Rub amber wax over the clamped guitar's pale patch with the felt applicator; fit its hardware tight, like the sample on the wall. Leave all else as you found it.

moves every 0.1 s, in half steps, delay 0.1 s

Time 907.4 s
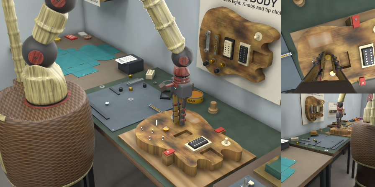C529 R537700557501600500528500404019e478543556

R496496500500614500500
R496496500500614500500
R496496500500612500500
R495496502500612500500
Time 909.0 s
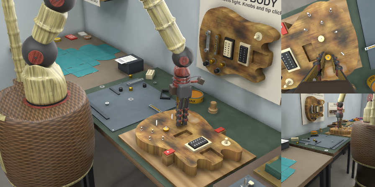C529 R537700557500600501469499595020e478544556

R499496502498424499500
R498496503500400500500
R497498501502390501500
R498496499500388500500
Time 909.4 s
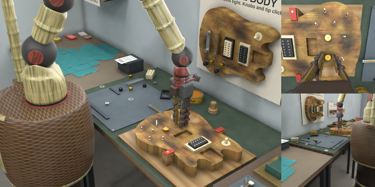C529 R537700557500600500431500573031e478544557

R497496501500388500500
R497496501500390500500
R497496501500390500500
R497496501500388500500
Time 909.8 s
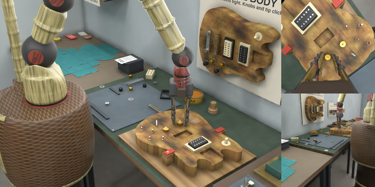C529 R537700557500600500400500498031e478544557

R497496501500388500500
R497496501500390500500
R497496501500390500500
R497496501502388501500
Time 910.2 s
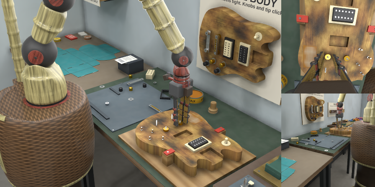C529 R537700557500600499427500432031e478544557

R497498501502388501500
R498498499500390500500
R497496501500390500500
R497496501500388500500
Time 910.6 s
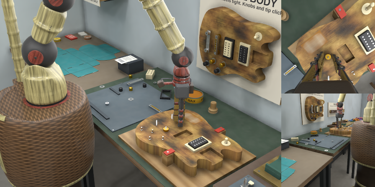C529 R537700557500600500511500401031e478544557

R497496501500388500500
R497496501501390498500
R497496501501390498500
R497498501500388500500
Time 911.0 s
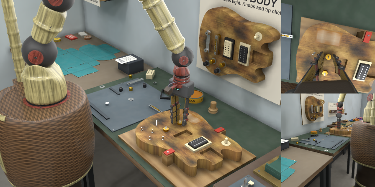C529 R537700557500600500581500441031e477544556

R497498501500388500500
R497496501500388500500
R497496501500390500500
R499496502500390500500
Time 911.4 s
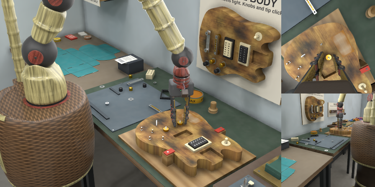C529 R537700557500600500598500521031e477545556

R497496501500388500500
R497496501501392498469
R497496501501412498500
R497496501500436500500
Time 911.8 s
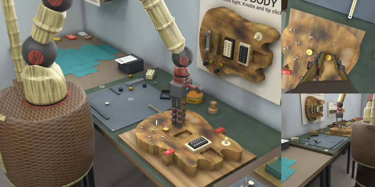C529 R537700557500600500551500586031e477545556

R497496501500466500500
R497498501
hold
hold
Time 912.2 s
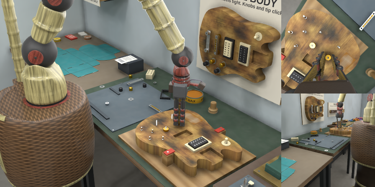C529 R537700557500600500524500597023e477545556

hold
hold
hold
hold
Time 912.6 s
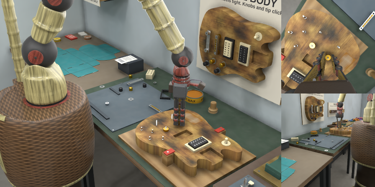C529 R537700557500600500524500597020e477545556

hold
R498498499500522500500
R498498499500550500500
R498498499500578500500
R498498499499600502500
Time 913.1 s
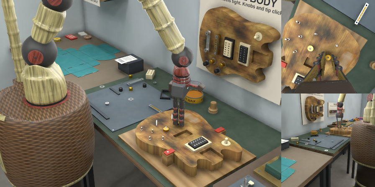C529 R537700557500600501547499588020e477545556

R497498498499610502500
R497498498498612499500
R497498498498612499500
R494498499499612502500
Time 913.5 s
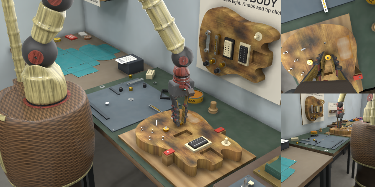C529 R537700557501600500596499527019e477545556

R494498499499612502500
R494498499499612502500
R494498499500612500500
R493498501500612500500
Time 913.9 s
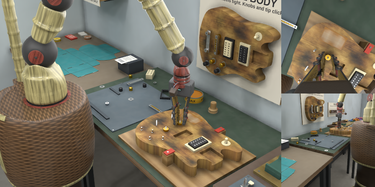C529 R538700557501600500585499447019e477545557

R493498501499612502500
R493498501501612503500
R493498501502612501500
R492498502500612500500
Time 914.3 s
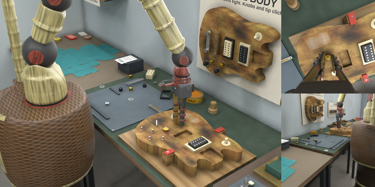C529 R538700557501600500518500402019e477545557

R492498502500612500500
R494498503502612501500
R494498503502614501500
R494498503502614501500
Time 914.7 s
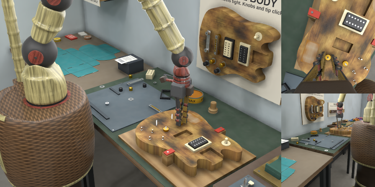C529 R537700557500600500440500420019e477545557

R494498503500612500500
R494498503500612500500
R495498504500612500500
R495498504502612501500
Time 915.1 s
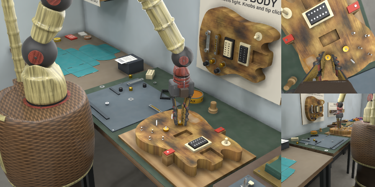C529 R537700557500600499400500491019e477545557

R495498504500612500500
R495498504500612500500
R496498503500612500500
R496498503501608498512
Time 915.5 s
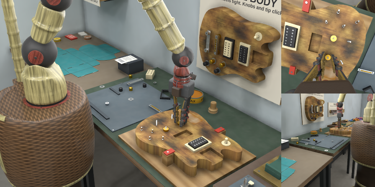C529 R537700557499600500426500568019e477545557

R496498503501590498500
R496498503500560500500
R496498503500512500500
R496498503500464500500
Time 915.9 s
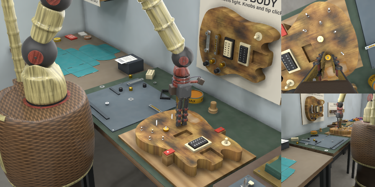C529 R537700557500600500473500596022e476545557

R497496501500424500500
R498496499500400500500
R497496501500392500500
R497496501500390500500
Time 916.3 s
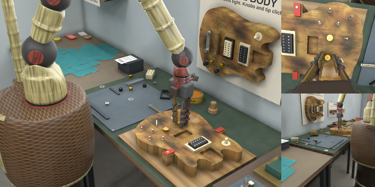C529 R537701557500600500424500565031e477545557

R497496501500388500500
R497496501502388501500
R497496501502388501500
R498496499500390500500
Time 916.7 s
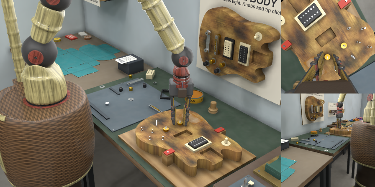C529 R537700557499600500401499487031e476545557

R498496499500390500500
R497498501500388500500
R497498501500388500500
R497496501500390500500
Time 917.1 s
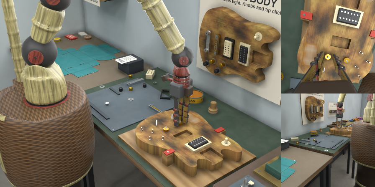C529 R537701557500600499443499418031e476545557

R497496501500390500500
R497498501502388501500
R497498501502388501500
R497496501500390500500
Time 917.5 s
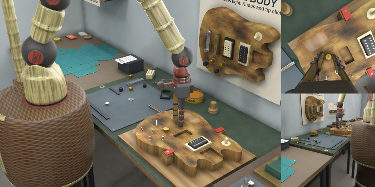C529 R537701557500600500522500403031e476546557

R497496501501390498500
R497496501501388498500
R497496501500388500500
R497496501500388500500
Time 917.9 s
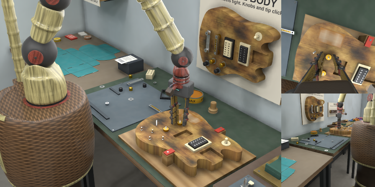C529 R537700557500600500587500451031e476545556

R497498501500390500500
R497498501500390500500
R497496501500388500500
R497496501500388500500
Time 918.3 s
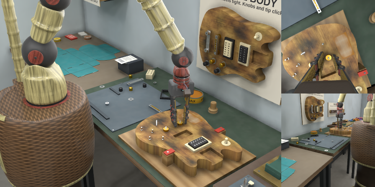C529 R537701557500600500595500531031e476546557

R497496501501390498500
R497496501501394498469
R497496501500412500500
R497496501500436500500
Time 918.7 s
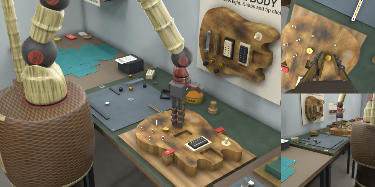C529 R537701557500600500544500590031e476546557

R499496502500466500500
R498496499500488500500
hold
R497498501
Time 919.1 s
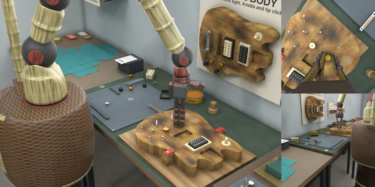C529 R537700557500600500523500597020e476546557

hold
hold
hold
hold
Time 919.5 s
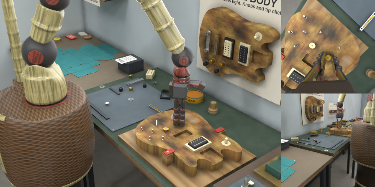C529 R537700557500600500523500597019e476546557

hold
R497498501500524500500
R497498501500550500500
R497498501500578500500
R497498501500600500500
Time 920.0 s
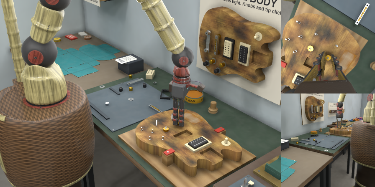C529 R537700557500600500547500588019e476546557

R497498501498608499500
R496498500498610499500
R496498500500612500500
R496498500502612501500
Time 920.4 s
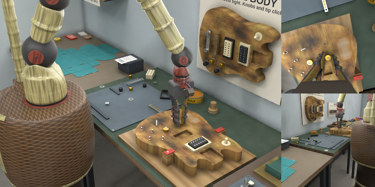C529 R537701558501600500596499527019e476546557

R494498499500610500500
R494498499499610502500
R494498499499612502500
R491498500500612500500
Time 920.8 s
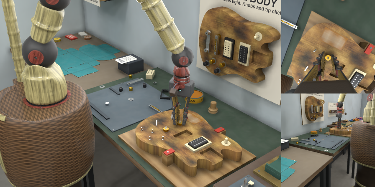C529 R538701558501600500585500447019e476546557

R491498500500612500500
R491498500501612503500
R490498501501610503500
R490498501501610503500
